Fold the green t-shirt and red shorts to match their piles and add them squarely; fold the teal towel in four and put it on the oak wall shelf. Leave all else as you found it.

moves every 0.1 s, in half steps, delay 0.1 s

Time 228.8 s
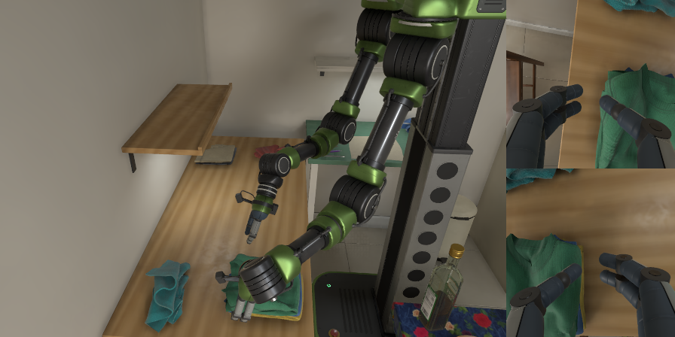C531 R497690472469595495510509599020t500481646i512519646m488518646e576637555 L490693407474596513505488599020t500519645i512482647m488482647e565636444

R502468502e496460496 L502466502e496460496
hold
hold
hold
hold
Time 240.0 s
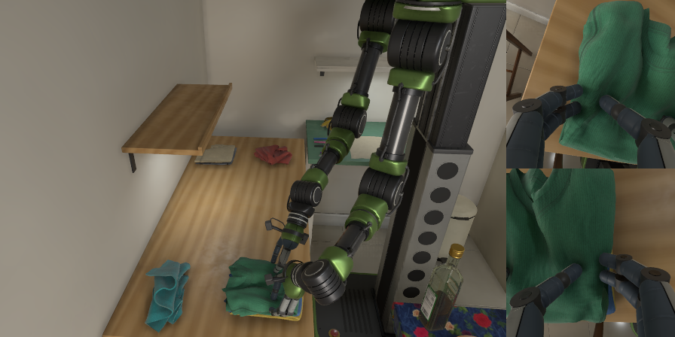C531 R517708455465593490511515598020t500481645i512519646m488518646e583631547 L514707419461591514488480597020t500519645i512482647m488482646e588644463

R502466502 L502466502500500502500
R500448506500498502500 L500450500500496506500m500500501
R497438512 L496446498501492508500
R492434524500500504500 L489446491503490512500
R483434535 L479450484503488512500
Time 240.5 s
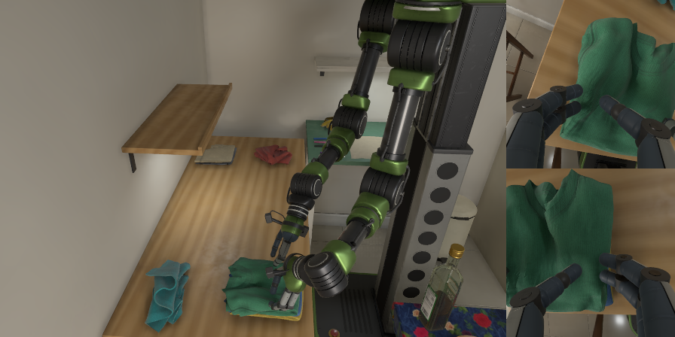C531 R516698456464593490510515598020t500481645i512519646m488518646e585633550 L513699418457589513486479597021t500519645i512482647m488482647e589644464

R476438550500500504500 L470456478505488514500
R470444560500500504500 L462464473503488514500
R472456558 L462476473503490512500
R476468550 L470486478501492508500
R486480531 L481492487502494504500
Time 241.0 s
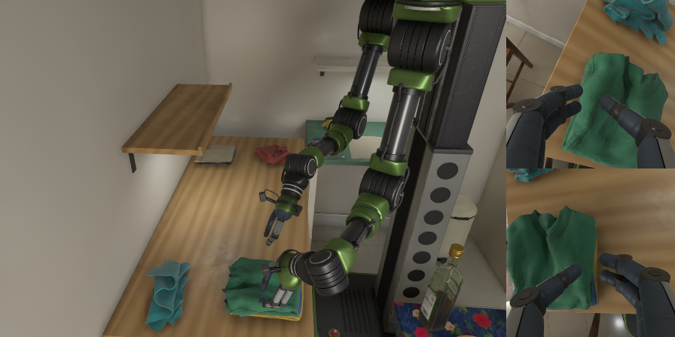C531 R511688466462592489510516598020t500481645i512519646m488518646e586637559 L505692413449585512480475595020t500519645i512482647m488482647e587643461

R493490518502500502500
R500496506
hold
hold
B500499500
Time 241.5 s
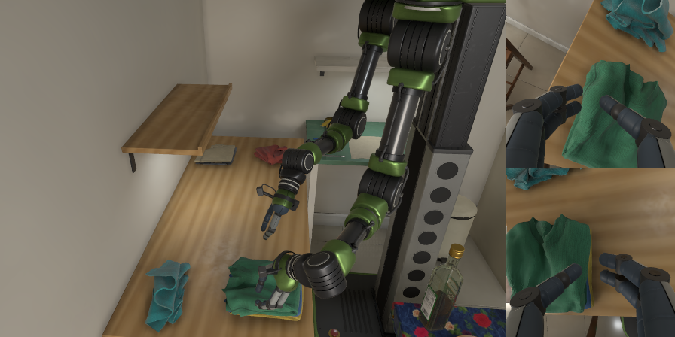C531 R510687468461592490510515598020t500481645i512519646m488518646e587638560 L504692412448585512479474594020t500519645i512482647m488482647e586643460

B500490500
B500475500
B500461500
B500456500
L503492512498500502500 B500462500
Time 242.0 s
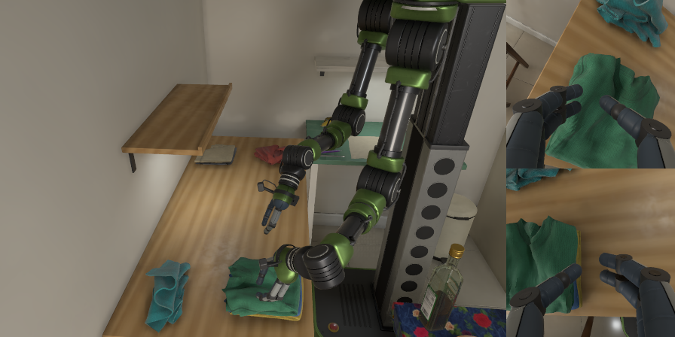C531 R511687481461592490510515598020t500481645i512519646m488518646e588638573 L505692425448585512479474594020t500519645i512482647m488482647e588643474

B500477500
hold
hold
hold
hold
